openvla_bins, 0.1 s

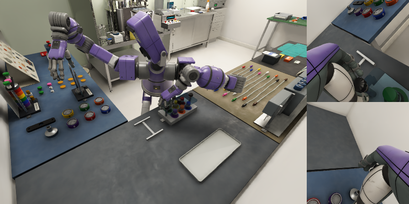R -409 -145 736, -1 77 64, -6 64 -77, 96, tips 15 -12 123, 21 106 124, 4 106 125, -13 107 122. L 76 23 863, -1 77 64, 95 -20 25, 33, tips 16 -22 124, 24 -71 125, 6 -70 125, -10 -41 63. Base. Camera 672, 1 -77 -64

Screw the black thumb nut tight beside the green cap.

128 128 128 128 128 128 255 128 128 128 128 128 128 128 128 128 128 128 128 128 128 128 129 97 102 89 128 128 128 128 128 128 128 128 128 128 128 129 128 128 128
